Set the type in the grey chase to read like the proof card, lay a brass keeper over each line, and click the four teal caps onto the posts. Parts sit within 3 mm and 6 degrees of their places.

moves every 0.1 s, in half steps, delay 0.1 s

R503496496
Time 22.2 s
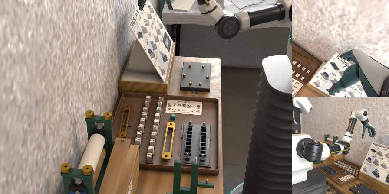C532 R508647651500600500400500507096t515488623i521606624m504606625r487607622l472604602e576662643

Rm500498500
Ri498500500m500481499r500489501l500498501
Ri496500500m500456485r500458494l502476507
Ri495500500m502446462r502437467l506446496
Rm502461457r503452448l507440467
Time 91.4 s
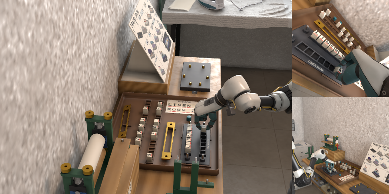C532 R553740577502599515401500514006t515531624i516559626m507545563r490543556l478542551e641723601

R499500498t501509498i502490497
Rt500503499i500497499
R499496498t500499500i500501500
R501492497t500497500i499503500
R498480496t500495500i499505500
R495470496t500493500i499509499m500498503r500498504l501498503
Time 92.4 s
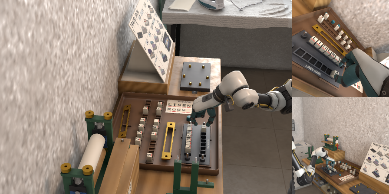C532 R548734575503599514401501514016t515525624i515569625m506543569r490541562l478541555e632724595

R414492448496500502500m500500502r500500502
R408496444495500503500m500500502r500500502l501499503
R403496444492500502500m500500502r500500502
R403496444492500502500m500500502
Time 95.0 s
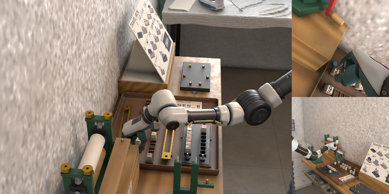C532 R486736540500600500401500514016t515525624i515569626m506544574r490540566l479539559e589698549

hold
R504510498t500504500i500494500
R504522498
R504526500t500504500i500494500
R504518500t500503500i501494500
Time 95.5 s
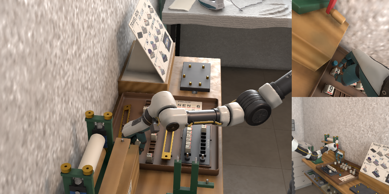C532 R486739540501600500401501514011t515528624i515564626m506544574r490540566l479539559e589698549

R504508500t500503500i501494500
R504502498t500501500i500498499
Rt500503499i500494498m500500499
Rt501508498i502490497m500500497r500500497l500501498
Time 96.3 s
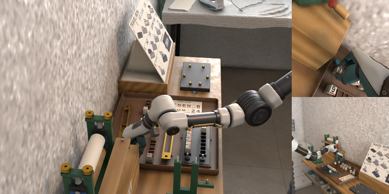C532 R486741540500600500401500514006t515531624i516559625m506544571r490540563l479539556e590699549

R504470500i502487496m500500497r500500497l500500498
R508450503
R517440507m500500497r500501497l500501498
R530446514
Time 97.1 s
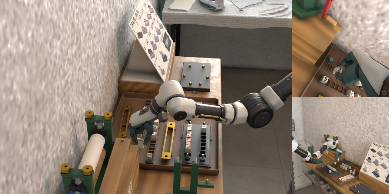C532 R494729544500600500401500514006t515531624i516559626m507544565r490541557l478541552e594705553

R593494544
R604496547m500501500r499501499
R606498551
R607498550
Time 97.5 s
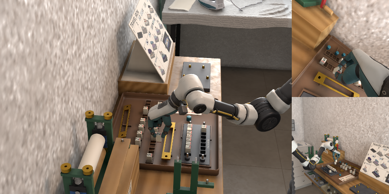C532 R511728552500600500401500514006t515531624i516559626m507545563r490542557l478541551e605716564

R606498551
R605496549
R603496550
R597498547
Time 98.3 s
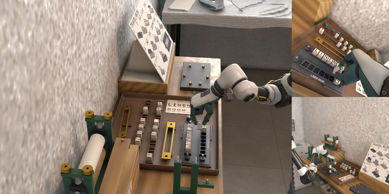C532 R550729571500600500401500514006t515531624i516559626m507545563r489542556l478541551e635716610

R510530502
R501526497
R501514497
hold
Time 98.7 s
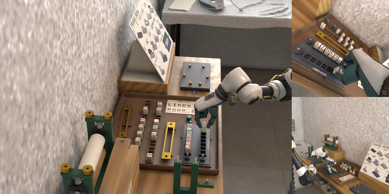C532 R552735572501600499401501514006t515531624i516559626m507545563r489542556l478541551e638717611

R501498497
hold
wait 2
R498498496
R497498495
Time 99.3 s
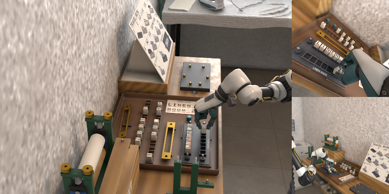C532 R552735572501600499401501514006t515531624i516559626m507545563r489542556l478541551e638717610

hold
R500498496t502512497
hold
hold
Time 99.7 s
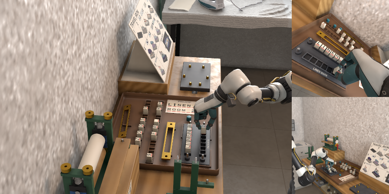C532 R551735572501600499401501514006t515531624i516559626m507545563r489542556l478541551e638718609

R501498497
R504502498499500503500
R504504500498500505500
R504506500
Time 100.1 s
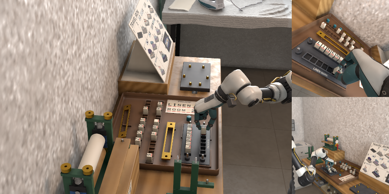C532 R552736572500600499401500514006t515531624i516559626m507545563r489542556l478541551e639717610

R501506497
R500508496
R500508496
R501508497
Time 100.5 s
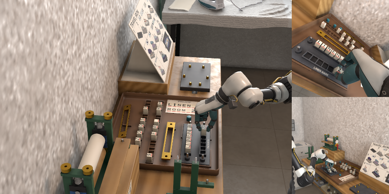C532 R552738572498600498401498514006t515531624i516559626m507545563r489542556l478541551e641718610

R501508497
R501508497
hold
R501500497
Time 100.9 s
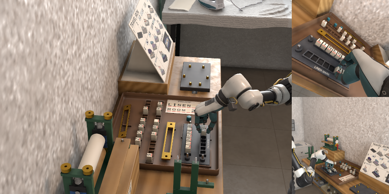C532 R552739572498600498401498514006t515531624i516559626m507545563r489542556l478541551e642719609

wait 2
Rt501506498i501494498
R499498498t499500500i500500501
R499496498t500498500i500502500
R499490498t500496500i499504499
R499478498t500493500i499509499m500500502r500499502l500499502
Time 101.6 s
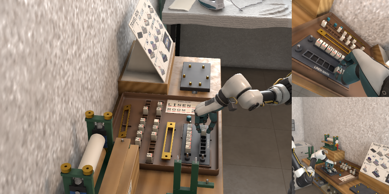C532 R552739572498600498401499514009t515529624i516561626m507545563r489542556l478541551e642718609

R493468499m500498506r501497503l500499504
R479468507t500499500i500504500m500499504r500499506l500499503
R458474515m500498505r500500504l501499505
R433484523m500498504r500500503
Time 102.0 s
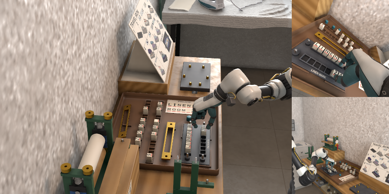C532 R549734573498600499401498514017t515524624i515569626m507544568r490540561l478540555e638715613

R413490532502500499500m500499504r500500502l501499503
R396494538r500500502l500500502
R391496541502500499500m499501502r500500502
R389496542r500500502
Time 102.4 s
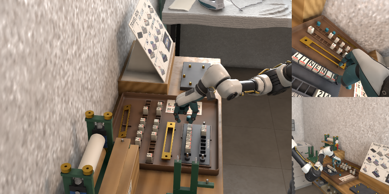C532 R531733580499600499401499513015t515525624i515569626m507542572r490540564l478539559e626711613

R394498539502500499500m500501502
R414502534r500500501
R432506526
R458512515
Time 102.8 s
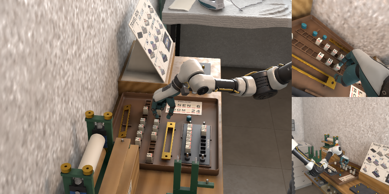C532 R510734589501600500401501514016t515525624i515569626m507543574r490540566l478539559e610709602

R477516508
hold
R500502500
hold
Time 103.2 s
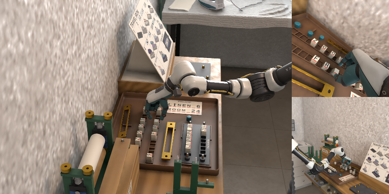C532 R507736590500600500401500513016t515525624i515569626m507543574r490540566l478539559e608709600

hold
hold
hold
R504496500
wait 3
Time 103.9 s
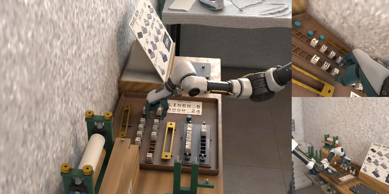C532 R507736590500600500401500513016t515525624i515569626m507543574r490540566l478539559e608709600

R502508499t500504500i500495500
R502522499
R502526499t500504500i500494500
R502518499t500504500i501494500
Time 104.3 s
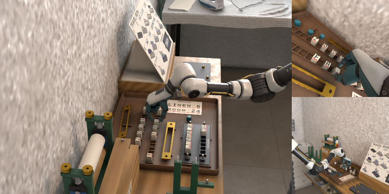C532 R507739590500600500401500514010t515529624i515565626m507543574r490540566l478539559e609710599

R502508499i501494500
R504502498t499504500
Rt500503499i500495498
Rt501508498i501491497m500500497r500500498l501500498
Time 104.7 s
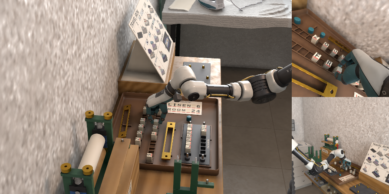C532 R507741590500600500401500514006t515531625i516561626m507543574r490540566l478539559e609710599

Rt501512496i502487495r500500497
Rm500500497r500500497l501500497
Rt501512497i502487496m500500497r500500497
R504488498m500500497r500500497l501500498
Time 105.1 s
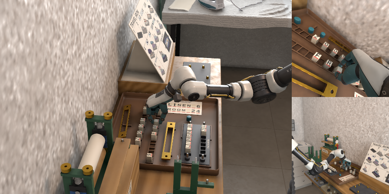C532 R507742590500600500401500514005t515532624i516560625m507544570r490540562l479539556e610710599

R504468498m500500497r500500497l500500498
R507452496
R516442492t501513496m500500497r500501497l500500498
R530448484
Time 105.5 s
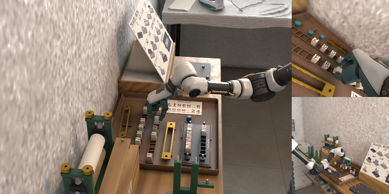C532 R508735590500600500401500514005t515531624i516559626m507544567r490540559l479540554e609709601

R543456478m500500497r500501498l500501498
R553470472
R565482464m500501498r500501499
R579490457499500498500l500501499
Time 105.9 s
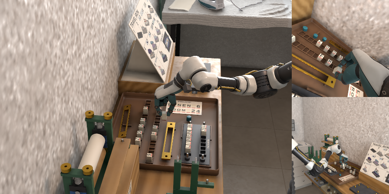C532 R516729585500600500401500514005t515532624i516559626m507544564r490541557l478541552e612709605

R591494450
R600496446m500500499r499501499l500501499
R602498445
R595500448
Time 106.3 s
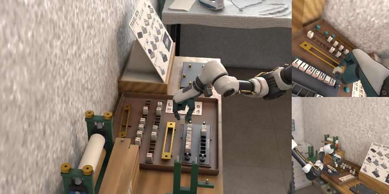C532 R534728576500600500401500514006t515532624i516559626m507545563r490542556l478542551e622712608

R582504455
R562510463
R542518473
R523524484
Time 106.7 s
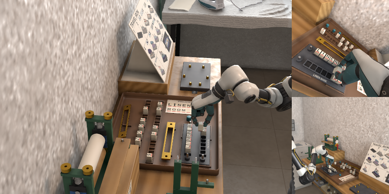C532 R549730568500600500401500514006t515532624i516559626m507545563r490542556l478542551e632721601

R511530492
R503526496
hold
hold
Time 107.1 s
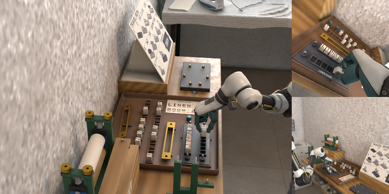C532 R551735567500600500401501514006t515532624i516559626m507545563r490542556l478542551e638724597

R501498497
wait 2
R501500497
R500502496
R500506496
R501508497
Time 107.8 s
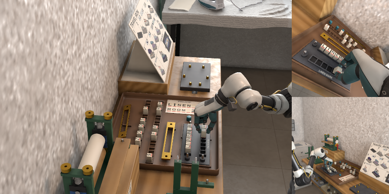C532 R551736567500600500401501514006t515532624i516559626m507545563r490542556l478542551e639725596

R502510499
R501512497
R501512497
R501510497
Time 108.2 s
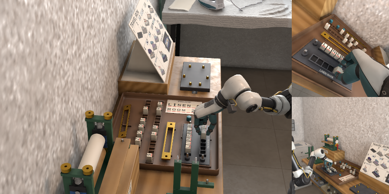C532 R551738567500600500401501514006t515532624i516559626m507545563r490542556l478542551e640725595

Rt502513496r500501500
R501500497
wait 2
Rt501506498i501494498
R501498497t499500500i500499500
R501496497t500498500i500502500
R501490497t500496500i499504500
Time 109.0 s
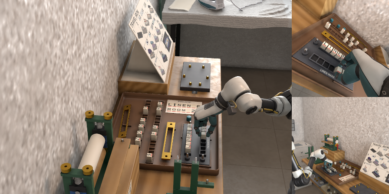C532 R551739567500600500401500514007t515531624i515560626m507545563r490543556l478542551e641725595

R498478501t500493500i499508500m500500502r500499502l500499501
R495468503t500495500i500507500m500497504r500498505l500500503
R483466515t500498500m499499507r500499504l500499504
R470474529i500501500m499500504l501497504
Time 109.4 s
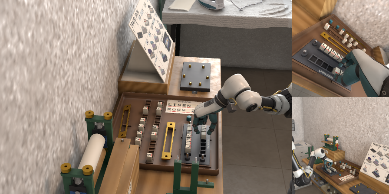C532 R551736567500600500401500514016t515525624i515568626m507544565r490542558l478541552e639724597

R453482552t500501500m500501505r500498504l501498505
R438490566m500500505
R426494579r500499503
R420496585r500500502l501500501
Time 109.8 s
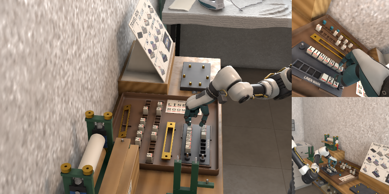C532 R540733578501600500401501513016t515525624i515569626m506543573r490540564l478539558e628707619

R419496587
R417496588
R418496585
R423496581
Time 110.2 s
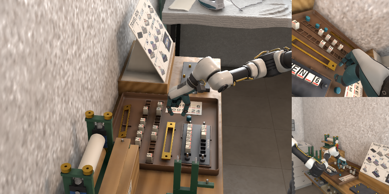C532 R526733594501600500401501514016t515525624i515569626m506543573r490540565l479539559e623696625

R434502568
R451508553m500500501
R469514532
R484516517
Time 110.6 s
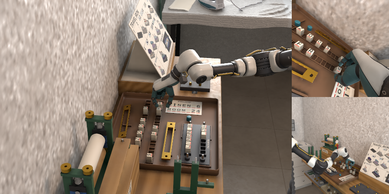C532 R512734609501600499401501514016t515525624i515569626m506543574r490540565l479539559e615696621

R494512505
hold
hold
R504496498
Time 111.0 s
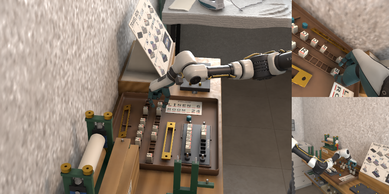C532 R510736611501600499401501514016t515525624i515569626m506543574r490540565l479539559e614698619

hold
R504504498t500504500i500493499
R504516498
R504524498t500504500i500494500
R501522497t500504500i501496500
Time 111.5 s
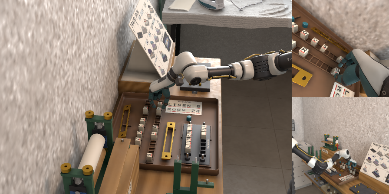C532 R510738611501600500401501514010t515528624i515564625m506543574r490540565l479539559e614698619

R501514497i501496500
Rt500499500i501495500
Rt500503499i500496499
Rt501509497i501492497m500500497r500501498l500501498
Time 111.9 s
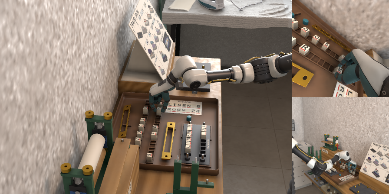C532 R510741611500600500401500514007t515529624i516560626m506543574r490540565l479539559e615700617

Rt502514496i502489496r500500497l500500497
Rm500500497r500500497l501500497
Rt501512497i501488496m500500497r500500497l501501498
R502494499i501488496m500500497r500500497l501501498
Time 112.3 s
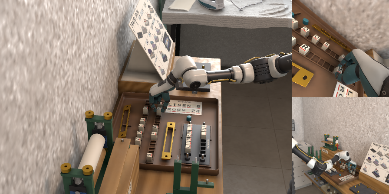C532 R510742611500600500401501514005t515532624i516560625m506543571r490540562l479539556e615700617

R504478498m500500497l500500498
R504458495m500500497r500501497l500500498
R510444488
R517444480m500500497r500501498l500501498
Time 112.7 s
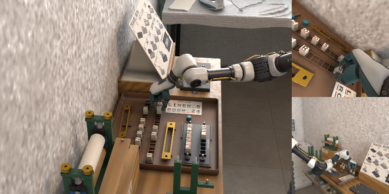C532 R511737610500600500401500514005t515531624i516559625m507544567r490541559l479540554e615697620

R526452468
R536462456m500500497r500501498l500501498
R546476445
R553488434
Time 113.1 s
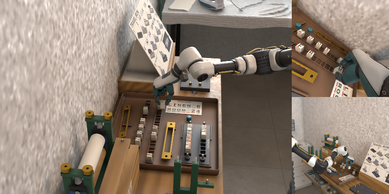C532 R516729604500600500401500514005t515531624i516559625m507544564r490542557l478541551e618693625

R565494421m500501499r499502499
R571496411
R574498408
R573498406
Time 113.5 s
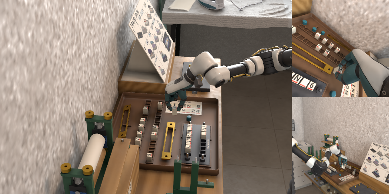C532 R527728591500600500401500514006t515531624i516559625m507544563r490543556l478541551e622697625

R574496405
R572498408
R565502417
R553506429
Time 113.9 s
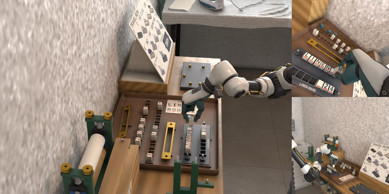C532 R541728573500600500401500514006t515531624i516559625m507545563r490543556l478541551e628716607

R538514448
R525522466
R514528484
R506530495
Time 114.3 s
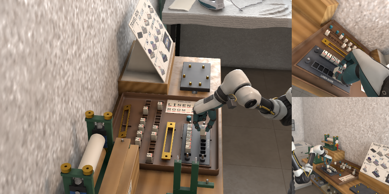C532 R550732561500600500401500514006t515531624i516559625m507545563r490543556l478541551e636728584

R502520499
hold
hold
hold
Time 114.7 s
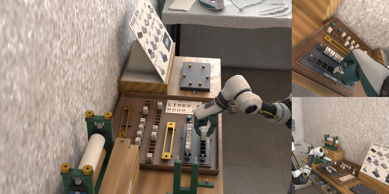C532 R550735561500600500401501514006t515531624i516559625m507545563r490543556l478541551e638728584

hold
R501498497
R498498496
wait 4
R504500498
R504504498
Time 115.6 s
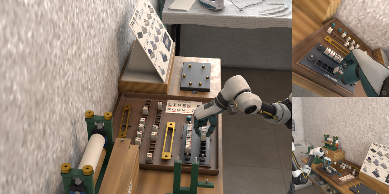C532 R550735561500600500401500514006t515531624i516559625m507545563r490543556l478541551e638728584

R503506496
R501506497
R501506497
R502508499
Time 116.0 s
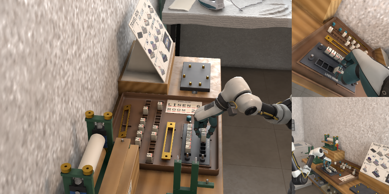C532 R550737561501600500401501514006t515531624i516559625m507545563r490543556l478541551e639729583

R502508499
R501506497
R501506497
R501506497
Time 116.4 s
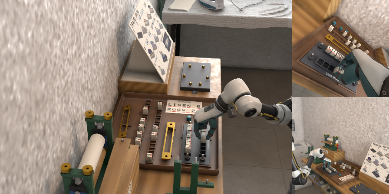C532 R550739561500600500401501514006t515531624i516559625m507545563r490543556l478541551e640729583

R502504499
hold
hold
Rt501506498i501494498
